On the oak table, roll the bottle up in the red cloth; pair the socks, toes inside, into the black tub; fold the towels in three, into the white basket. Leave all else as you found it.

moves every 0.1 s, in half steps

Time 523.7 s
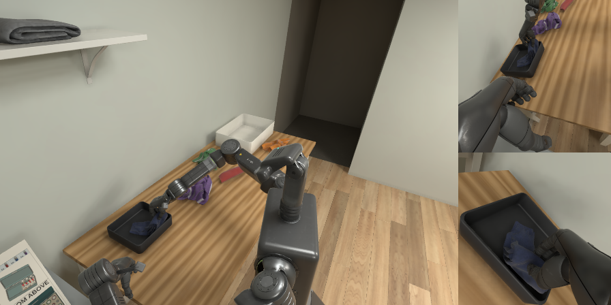C530 R426740495500600500403500522002t517544621i518563626m504559626r487554622l472555609e513658525 L430709389518598504520500402074t515498624i521408625m504408625r487408622l473410609e474686309

R468510499
R456516501500496500500
R452518501
R450516503500496500500e461516463
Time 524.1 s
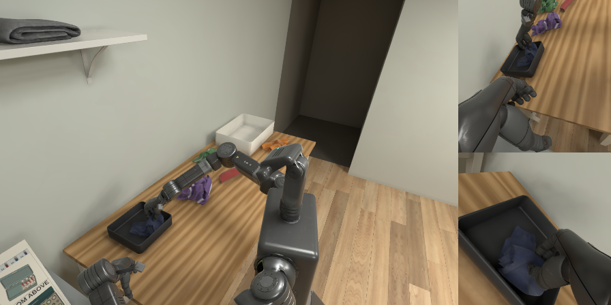C530 R418743495500600500402500520002t517544621i518563626m504559626r487554622l472555609e508661521 L430709389518598504520500402074t515498624i521408625m504408625r487408622l473410609e474686309

R454514501
R456512501500496500500
R460516501
R458516503500496502500
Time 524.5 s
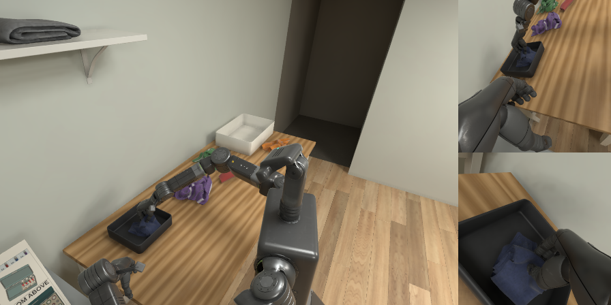C530 R409746496501600500402501518002t517544621i518563626m504559626r487554622l472555609e502665515 L430709389518598504520500402074t515498624i521408625m504408625r487408622l473410609e474686309

R458516503
R458514503500496502500
R454516503500496500500
R452516503500496500500
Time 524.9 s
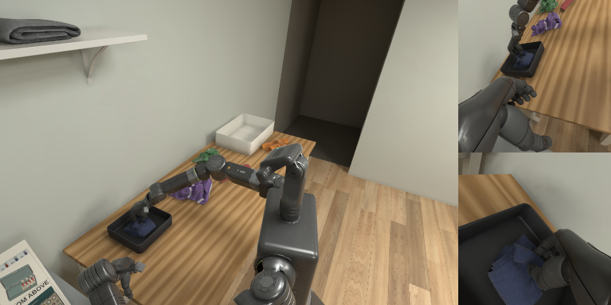C530 R401749496500600500401500515002t517544621i518563626m504559626r487554622l472555609e497672507 L430709389518598504520500402074t515498624i521408625m504408625r487408622l473410609e474686309

R454516503500496500500
R462514503502494502500
R478508502
hold
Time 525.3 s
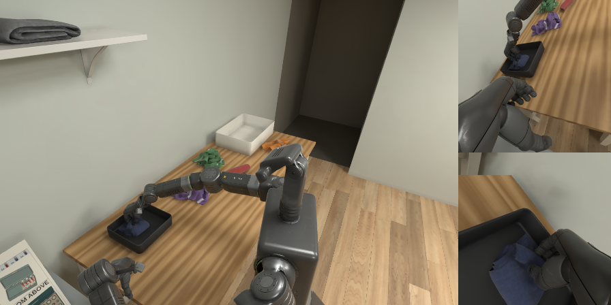C530 R393752497500600500401500512002t517544621i518563626m504559626r487554622l472555609e492680496 L430709388518598504520500402074t515498624i521408625m504408625r487408622l473410609e474686309

hold
hold
hold
hold
hold
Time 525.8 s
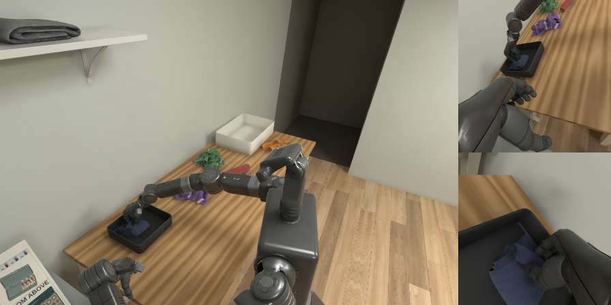C530 R392752497500600500401500512002t517545621i518563626m504559626r487554622l472555609e492680496 L430709388518598504520500402074t515498624i521408625m504408625r487408622l473410609e474686309

R498496502500506502500
R492490502500512504500
R488488500500518506500
R486488500500520506500
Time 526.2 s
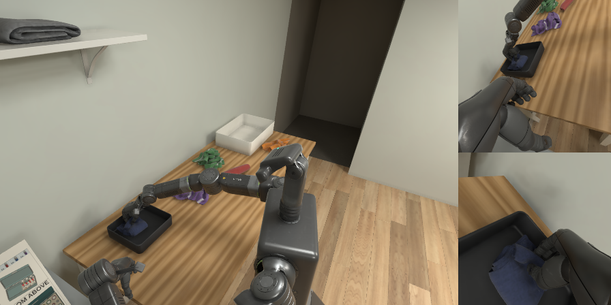C530 R390751497498600500402497520002t517544621i518563626m504559626r487554622l472555609e491680495 L430709389518598504520500402074t515498624i521408625m504408625r487408622l473410609e474686309

R488494502502522506500
R488498504502522508500
R490500506502522508500
R492500504502520508500
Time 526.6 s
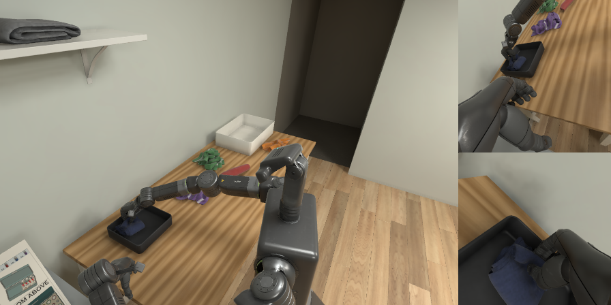C530 R388751498494600502406493532002t517544621i518563626m504559626r487554622l472555609e489680490 L430709388518598504520500402074t515498624i521408625m504408625r487408622l473410609e474686309

hold
R500498502
hold
hold
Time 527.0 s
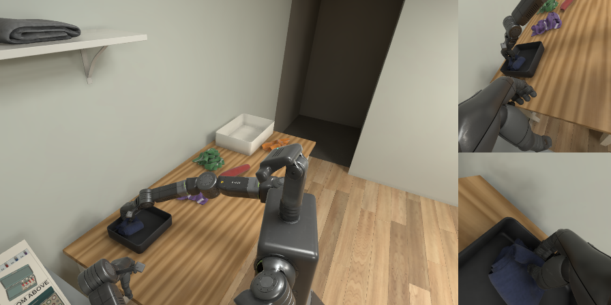C530 R387751498492600503407491537002t517545621i518563626m504560626r487554622l472555609e489681488 L430709388518598504520500402074t515498624i521408625m504408625r487408622l473410609e474686309

R504498500
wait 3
R514498498500500498500
R528498495498498498500
R540498493498496496500
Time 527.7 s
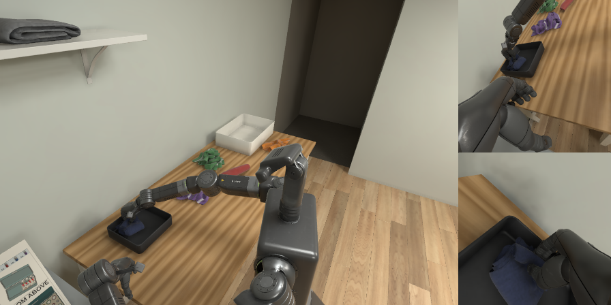C530 R389751497493600503407492536002t517545621i518563626m504559626r487554622l472555609e490678492 L430709388518598504520500402074t515498624i521408625m504408625r487408622l473410609e474686309

R548500491498496494500
R548500489498496492500
R546498489498496492500
R538498493496496492500
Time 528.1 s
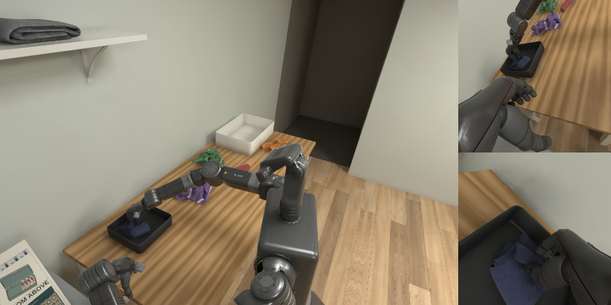C530 R397751495497600502406496534002t517544621i518563626m504559626r487554622l472555609e493673502 L430709389518598504520500402074t515498624i521408625m504408625r487408622l473410609e474686309

R526496495496498492500
R514486498496498492500
R506474498498498492500
R502462500498500492500
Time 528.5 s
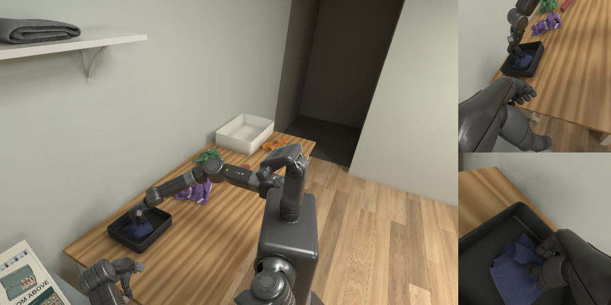C530 R400749494502600499405502532002t517544621i518563626m504559626r487554622l472555609e495671504 L430709389518598504520500402074t515498624i521408625m504408625r487408622l473410609e474686309

R500460502498500494500
R490470504498500496500
R480482508
R470492509
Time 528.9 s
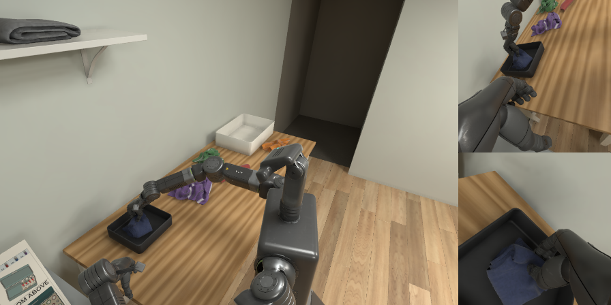C530 R398744495505600498405505532002t517544621i518563626m504559626r487554622l472555609e494670502 L430709389518598504520500402074t515498624i521408625m504408625r487408622l473410609e474686309

R468494509
R478496506
hold
hold
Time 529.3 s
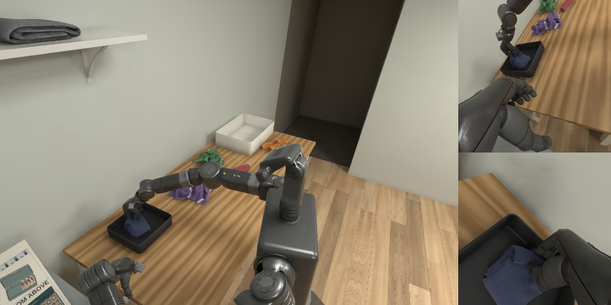C530 R394744496505600498405506532002t517544622i518563626m504559626r487554622l472555609e491673497 L430709388518598504520500402074t515498624i521408625m504408625r487408622l473410609e474686309

hold
hold
hold
R514482496502502502500
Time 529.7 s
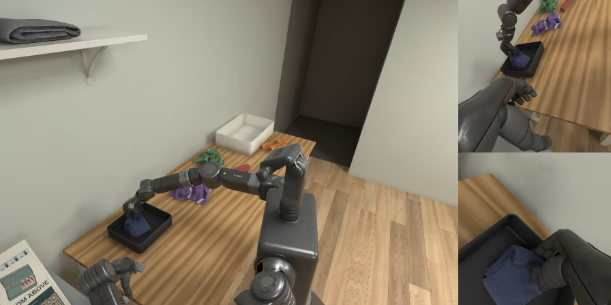C530 R394744496505600498405505532002t517544622i518563626m504559626r487554622l472555609e491673497 L430709388518598504520500402074t515498624i521408625m504408625r487408622l473410609e474686309

R526468493502502504500e515456538
R538452491502500506500e525438553
R546450491500500506500e529442553
R550454489500500504500e533448549
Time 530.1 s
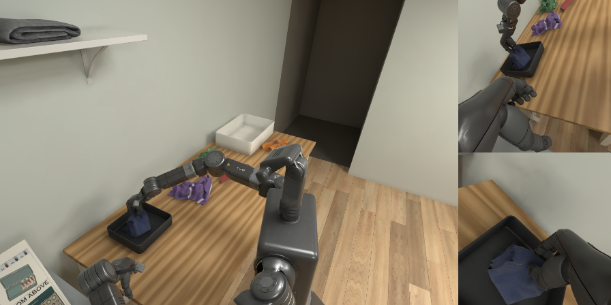C530 R400735495501600500405501533002t517544621i518563626m504559626r487554622l472555609e495663506 L430709389518598504520500402074t515498624i521408625m504408625r487408622l473410609e474686309

R552464487500500504500e531454541
R556478485
R558486483
R560492483
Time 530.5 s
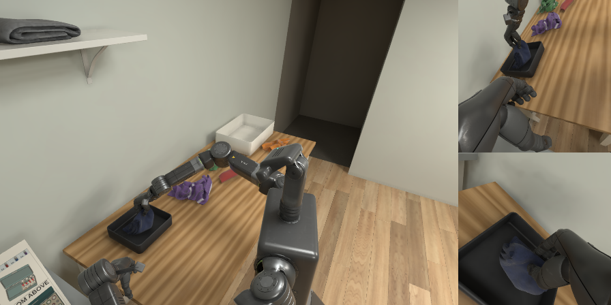C530 R409732492499600500405499532002t517544621i518563626m504559626r487554622l472555609e501655513 L430709389518598504520500402074t515498624i521408625m504408625r487408622l473410609e474686309

R562494483
R558496485
R548496487e518486516
R530498491
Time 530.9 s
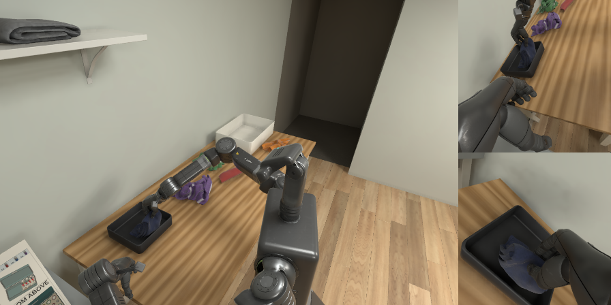C530 R420731489499600500405499532002t517544621i518563626m504559626r487554622l472555609e507653519 L430709389518598504520500402074t515498624i521408625m504408625r487408622l473410609e474686309

hold
hold
hold
hold
hold
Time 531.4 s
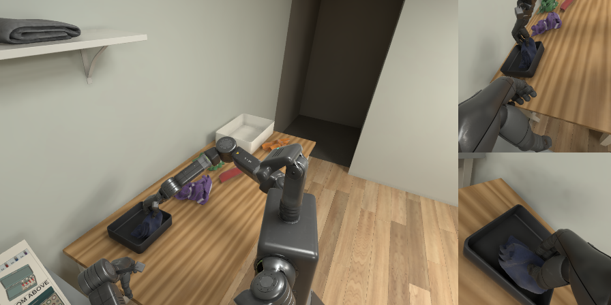C530 R421731488500600500405500532002t517544621i518563626m504559626r487554622l472555609e507652519 L430709389518598504520500402074t515498624i521408625m504408625r487408622l473410609e474686309

hold
R490498504
R476500509
R462502513
R456504513
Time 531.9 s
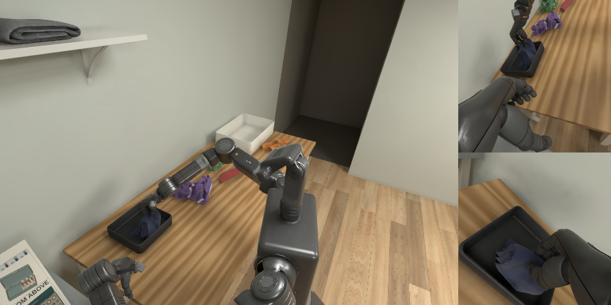C530 R417732490500600500405500532002t517544621i518563626m504559626r487554622l472555609e505653517 L430709389518598504520500402074t515498624i521408625m504408625r487408622l473410609e474686309

R452506515
R450508515
R450512517500500498500
R450518515e463530457
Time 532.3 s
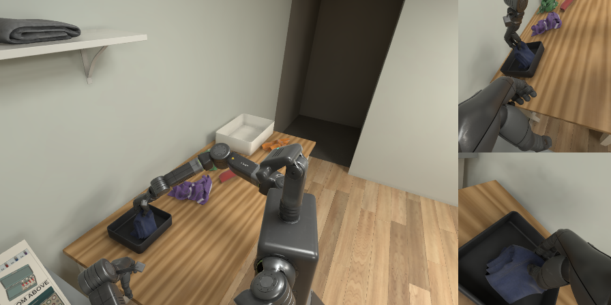C530 R407734493501600500405501532002t517544621i518563626m504559626r487554622l472555609e500658512 L430709389518598504520500402074t515498624i521408625m504408625r487408622l473410609e474686309

R450526517500500496500
R452532517500502496500
R456534513498502496500
R462534511
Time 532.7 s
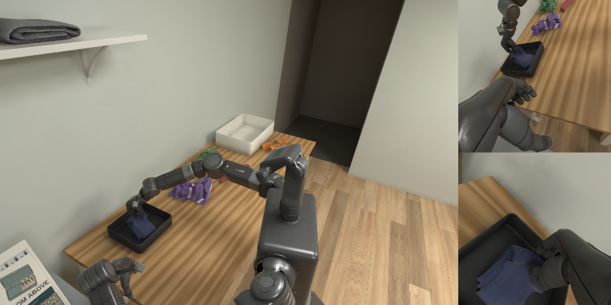C530 R398740495504600499406504533002t517544621i518563626m504559626r487554622l472555609e493666503 L430709389518598504520500402074t515498624i521408625m504408625r487408622l473410609e474686309

R470532511500500498500
R478528508
R488516506500500500500
hold
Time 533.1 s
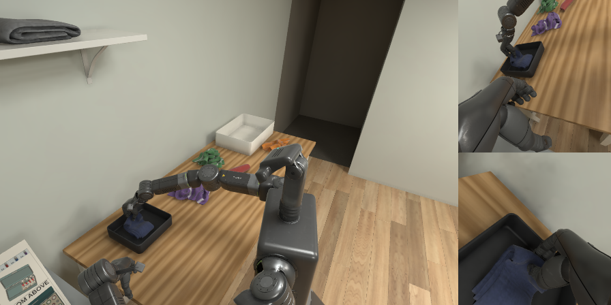C530 R392745497505600498406506532002t517544622i518563626m504559626r487554622l472555609e490675493 L430709388518598504520500402074t515498624i521408625m504408625r487408622l473410609e474686309

R502498502
hold
hold
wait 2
R506498502
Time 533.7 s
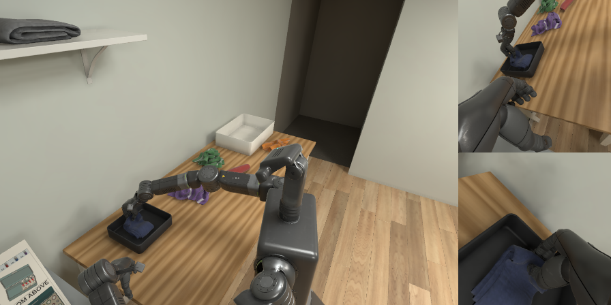C530 R392746497505600498406505532002t517544622i518563626m504559626r487554622l472555609e490675493 L430709388518598504520500402074t515498624i521408625m504408625r487408622l473410609e474686309

hold
hold
hold
R500504500500500502500
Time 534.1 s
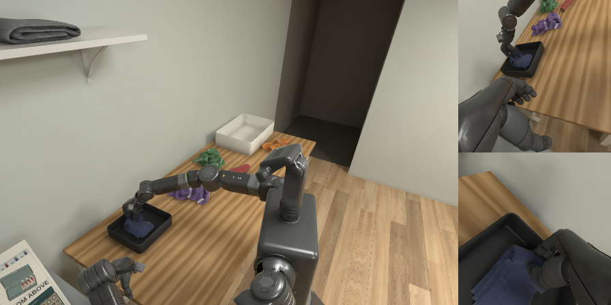C530 R393746497505600499406505532002t517544622i518563626m504559626r487554622l472555609e490675494 L430709389518598504520500402074t515498624i521408625m504408625r487408622l473410609e474686309

R498512502500500504500
R496522502502500504500
R494522504502500506500
R494520502502500506500
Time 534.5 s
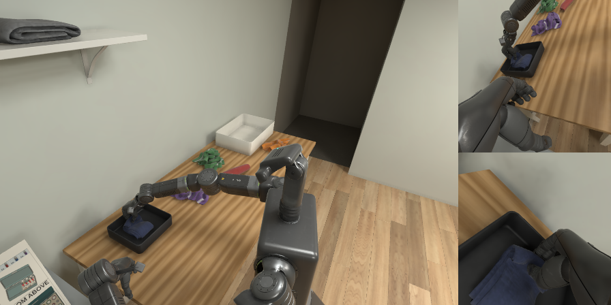C530 R391750498502600500405502532002t517544621i518563626m504559626r487554622l472555609e489678491 L430709388518598504520500402074t515498624i521408625m504408625r487408622l473410609e474686309

R496514502
hold
R504502502500502502500
hold
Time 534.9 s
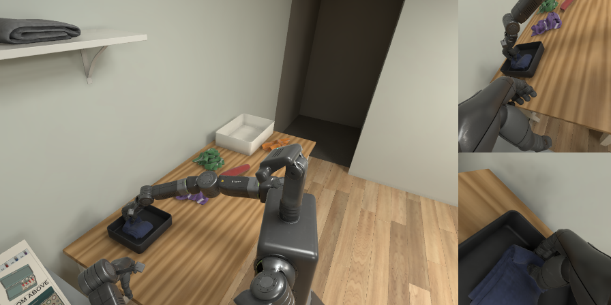C530 R390752498500600500406500533002t517544621i518563626m504559626r487554622l472555609e489680490 L430709388518598504520500402074t515498624i521408625m504408625r487408622l473410609e474686309

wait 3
Rt504531481
Rt502520491i502479493m501491496r501500499l500502500
Rt499499500i502492497m500498498r501505499l500506500
Rt498490503i503497499m500501500r500507499l500506500
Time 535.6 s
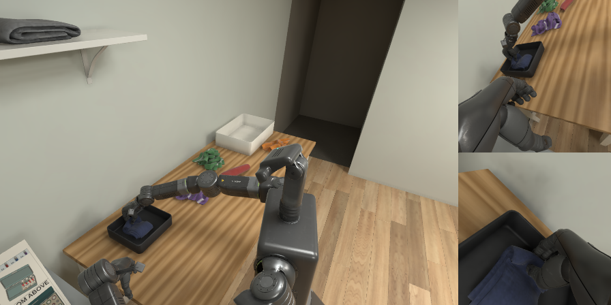C530 R390752498500600500406500533003t518543622i520563626m504560626r488555622l472557609e489680490 L430709388518598504520500402074t515498624i521408625m504408625r487408622l473410609e474686309

Rt497489503r500506500l500506500
Rt497490502
Rt498490501i500502500m500503500r500504500l500505500
R504498500500498500500t500495500i500503500r500503500
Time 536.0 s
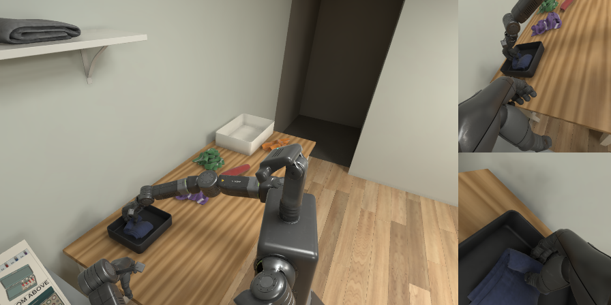C530 R390752498500600500406500533018t514529625i521561625m504562626r487563621l472564609e489680490 L430709388518598504520500402074t515498624i521408625m504408625r487408622l473410609e474686309

Rt501499500
Rt501502499
Rt500499500i500503500m500503500r500503500l500503500
hold
Rt500498500
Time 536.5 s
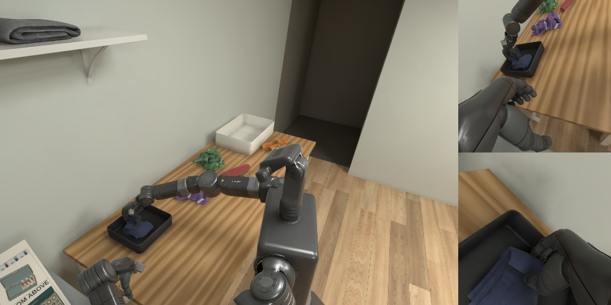C530 R390752498500600500405500532022t515528625i521565625m504565626r487566621l472568609e489680490 L430709388518598504520500402074t515498624i521408625m504408625r487408622l473410609e474686309

hold
Rt500497500i500503500m500503500r500503500l500503500
R504496500r500503500l500504500
Ri500503500m500503500l500503500
hold
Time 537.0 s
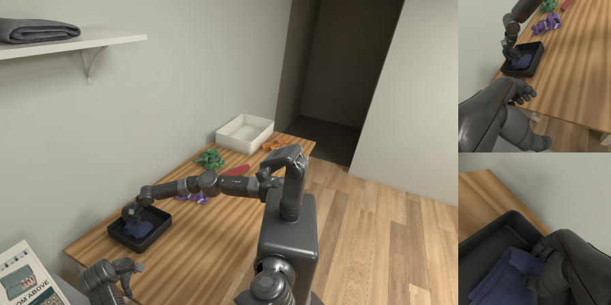C530 R390751498500600500405500532029t515525625i521569625m504569626r487570622l472572609e489680490 L430709388518598504520500402074t515498624i521408625m504408625r487408622l473410609e474686309

hold
R504498500
R504494500t500499500i500501500m500501500r500501500l500501500
R506482500500500502500
R506466502t500498500r500501500
R508446502502500504500r500501500l500501500
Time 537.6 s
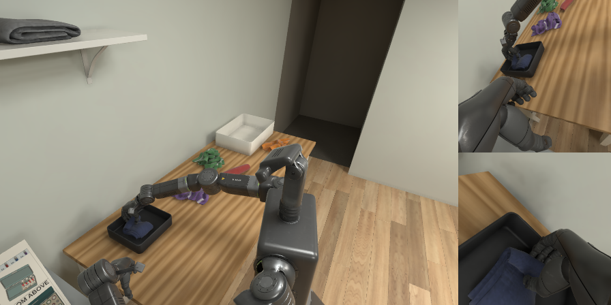C530 R390749498499600500405499532031t514524625i521570625m504570626r487571622l472572609e490678493 L430709388518598504520500402074t515498624i521408625m504408625r487408622l473410609e474686309

R510434502502500506500t501498500i500501500m500501500r500501500l500501500e511440540
R512430502502500506500r500501500
R516430502500500506500t500497500i500503500m500503500r500503500l500503500
R524434501500500506500
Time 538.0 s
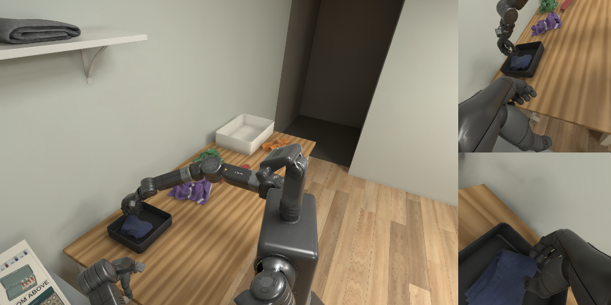C530 R392737498495600502405495532035t515522625i521571626m504571626r487572622l472574609e492666501 L430709388518598504520500402074t515498624i521408625m504408625r487408622l473410609e474686309

R532436505502500506500t500497500i500503500m500503500r500503500l500503500
R544438507502500506500t500497500i500503500m500503500r500503500l500503500
R552438509502500508500t500497500e543440553
R558442511502500508500t500497500i500503500m500503500r500503500l500503500e547444551
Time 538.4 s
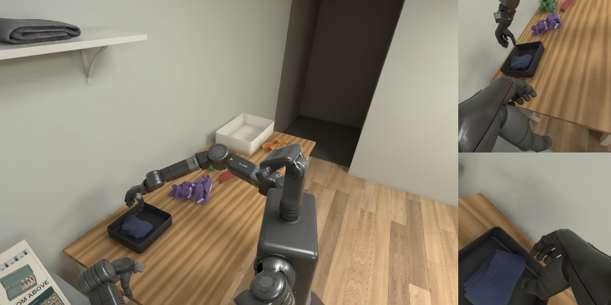C530 R399725499491600503406490532042t515519625i522575626m504575626r487576622l472578609e500655511 L430709389518598504520500402074t515498624i521408625m504408625r487408622l473410609e474686309

R556446511502500506500t500497500l500503500e547452545
R550454509500500504500t500496500i499504500m500504500r500503500l500504500
R536466505500500502500
R520480504r500502500
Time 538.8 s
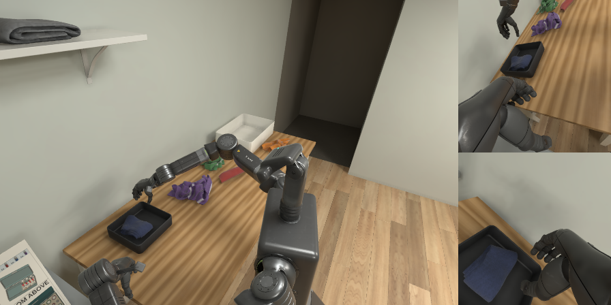C530 R408716501487599504406486532049t515515625i521579626m504579626r487579622l472582609e508647519 L430709389518598504520500402074t515498624i521408625m504408625r487408622l473410609e474686309

R508492500
R502498500500500500500
hold
hold
hold
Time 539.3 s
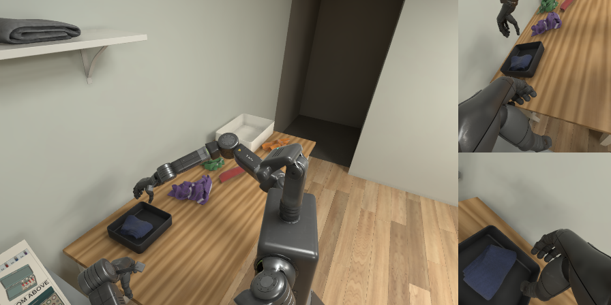C530 R409715501487599504406486532051t515514625i521579626m504580626r487580622l472582609e509647519 L430709389518598504520500402074t515498624i521408625m504408625r487408622l473410609e474686309

B499496499
B498489495
R504498502 B496479491
B494469487
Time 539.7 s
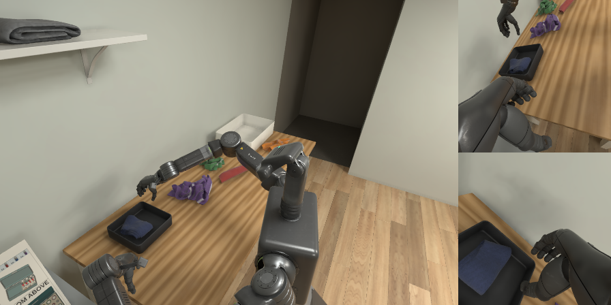C530 R412715508487599505407486534051t515514625i521579626m504580626r487580622l472582609e512647524 L432709395518598504519500402074t515498624i521408625m504408625r487408622l473410609e474686314

B493460485
B491452481
B489445478
B488440476
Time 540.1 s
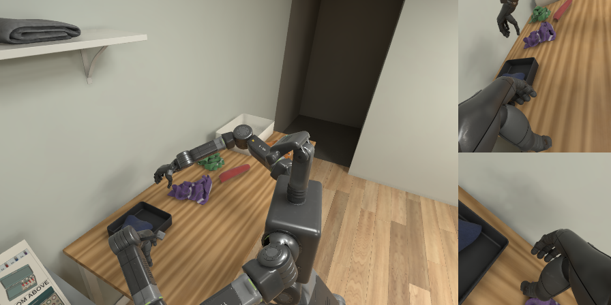C530 R428715536487599505409486539051t515514625i521579626m504580626r487580622l472582609e527647544 L441709422518598502513500401074t515498624i521408625m504408625r487408622l473410609e477686336

B488437475
B487434473
B486433473
B486433473
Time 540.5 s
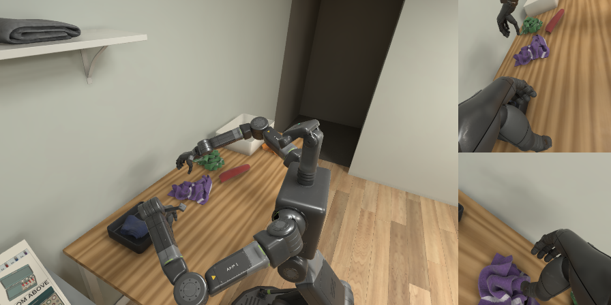C530 R450715571488599506412486546051t515514625i521579626m504580626r487580622l472582609e549647571 L455709457518598501505500400074t515498624i521408625m504408625r487408622l473410609e484686367

B487435474
B488439475
B489443477
B490448479
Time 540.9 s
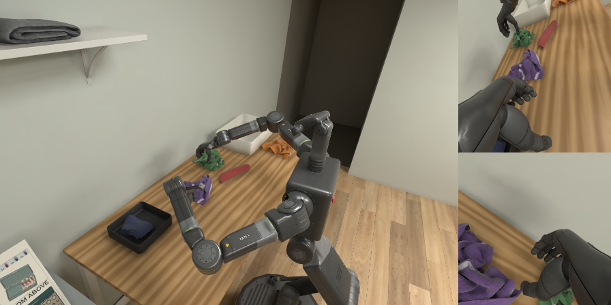C530 R474715602488599507416486552051t515514625i521579626m504580626r487580622l472582609e573647595 L470709488518598499498500400074t515498624i521408625m504408625r487408622l473410609e493686397

B491455482
B493464485
B495472489
B497482493
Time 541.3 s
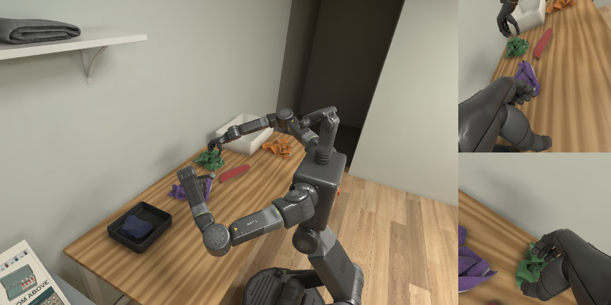C530 R488715619488599507418486556051t515514625i521579626m504580626r487580622l472582609e588647609 L480709505518598499494500400074t515498624i521408625m504408625r487408622l473410609e500686415

B498491497
hold
hold
hold
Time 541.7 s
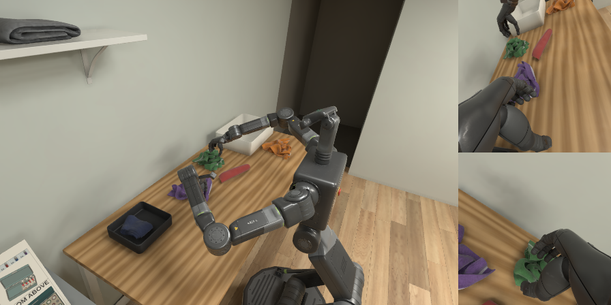C530 R489715619488599508418486556051t515514625i521579626m504580626r487580622l472582609e590647611 L480709505518598499494500400074t515498624i521408625m504408625r487408622l473410609e501686417

hold
hold
R504500500500496500500t500501500i500499500m500499500l501499500 L504502510500494502500t500499500i500501500m500501500r500501500l499497499
R502504498500492498500t500502500r500499500 L502508516500486502500t500498500i500502500m500502500r500502500l499498499
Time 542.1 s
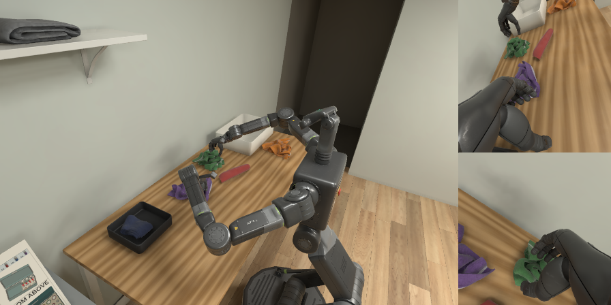C530 R489716620489599508417486555050t515514625i521579626m504579626r487580622l472582609e591647611 L480710506517598499496500400074t515498624i521409625m504409625r487408622l473410609e501686417

R500508496498490498500t500501500 L502514522498480504500t500493500i500504500
R500508496498488498500t500501500m500499500l500499500 L501516526498476504500t500498500i500502500m500502500r500502500l500499500
R500510498498486496500i500499500 L501518532498474506500t500495500i500503500m500502500
R500510498500484496500t500501500r500499500l500499500 L503520536498472506500t501488500i500507500m500505500r500502500l500499500
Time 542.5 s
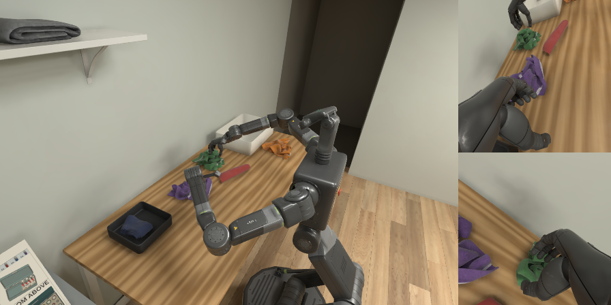C530 R489718619490599505413489548048t515515625i521578626m504578626r487579622l473580609e591648611 L480713512515599500512499401066t515493625i521412625m504411625r487410622l473409609e501687418

R500512496500482496500m500499500 L503520540498470506500t500498500i500502500m500501500
R500512494498480496500r500499500l500499500 L503522540498466506500t500502500m500502500r500503500l500502501
R502514496498480494500i500499500 L503524542496464506500l499500500
R500514496498480496500t500501500m500499500r500499500l500499500 L503526542496464506500t500502500i500501500m500502500r500503500l499501500
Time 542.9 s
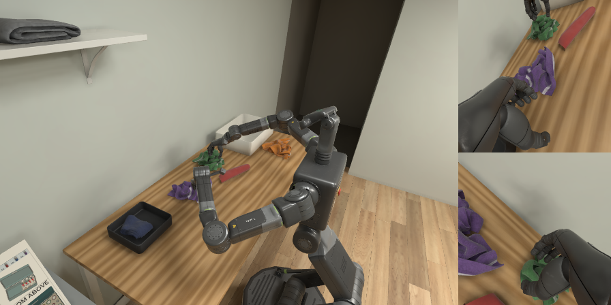C530 R489721618493600504407492536047t515516625i520578626m504578626r487578622l473580609e591651612 L480718520511599501534497406063t515492625i521414625m504414625r487413622l472411609e500689422

R500514496498480496500i500498500 L501526544498464508500i500501500l500501500
R500514496498482496500i501499500r500498500l500499500 L501526544498464508500t500498500i500502500m500502500r500502500l500502500
R500514496498482494500t500501500i501499500m500499500r500499500 L503524544498466508500t500493500i500504500l500502500
R500512494500482496500i500499500r500499500l500499500 L503524542498466506500t500499500i500502500m500502500r500502500l500502500
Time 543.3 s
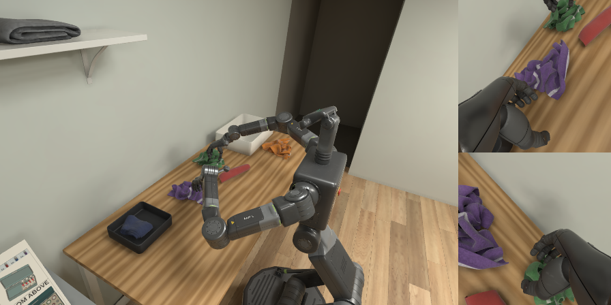C530 R488724618496600501403496524045t515517625i521576626m504577626r487577622l473579609e590654612 L480723529506600502555498416057t515488625i521417625m504416625r487415622l472413609e499692430

R500512494498482496500t500501500m500499500e492518498 L501522540498468506500t500495500i500504500m500502500l500502500
R500510494498482498500t500501500r500499500l500499500e494514498 L501522538498468506500t501487499i500508500m500505500r500502500l500502500
R500510496498484496500t500501500i500499500m500499500 L503520534496472506500t500499500i500501500m500501500r500502500
R500510496500486496500r500499500l500499500 L503518530496474506500t500494499i500504500m500503500r500503500l500502500
